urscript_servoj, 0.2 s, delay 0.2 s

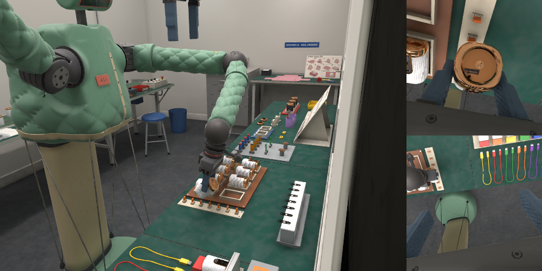R joints -19 132 31 105 129 -85 32, 676 -400 615, 0 0 -100, 0 -100 0, 110. L joints 88 11 -109 97 -83 73 -101, 637 -163 103, -20 1 -98, -8 -100 0, 48. Torso joints 738. Camera 958 -1064 624, -33 89 -33, 94 34 -3
servoj([-0.3314, 2.2981, 0.5372, 1.8368, 2.2478, -1.4792, 0.5542]) # right
rq_move(0) # right
servoj([1.5322, 0.1853, -1.8946, 1.6866, -1.4534, 1.2732, -1.7577]) # left
rq_move(143) # left
set_torso([0.738])

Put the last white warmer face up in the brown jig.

servoj([-0.3304, 2.2969, 0.5366, 1.8373, 2.2474, -1.4797, 0.5539]) # right
servoj([1.4543, 0.2189, -1.8422, 1.4907, -1.1932, 1.4634, -2.0234]) # left
rq_move(173) # left
